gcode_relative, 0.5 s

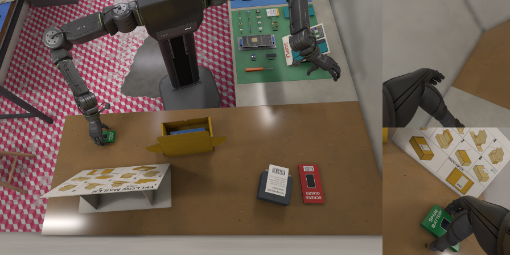R 445 -475 17, 4 6 -100, 97 -26 2, 70, tips 13 -2 105, 18 80 106, 3 81 105, -11 82 102, -23 80 90. L 522 546 136, 19 19 -96, -68 -68 -27, 81, tips 13 16 100, 17 -95 101, 4 -96 102, -11 -96 99, -24 -94 82. Base. Camera 982 -65 1089, -39 0 -92, 26 96 -11

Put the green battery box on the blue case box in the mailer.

T1 G91 G1 X0.9 Y-0.1 Z-0.8 A0.0 B0.0 C0.0 S62.0
T1 M100 (thumb) 0.1 3.0 0.2
T1 M100 (index) 0.0 -1.4 0.2
T1 M100 (middle) 0.0 -1.2 0.0
T1 M100 (ring) 0.0 -2.8 0.0
T1 M100 (little) 0.0 -1.0 0.5
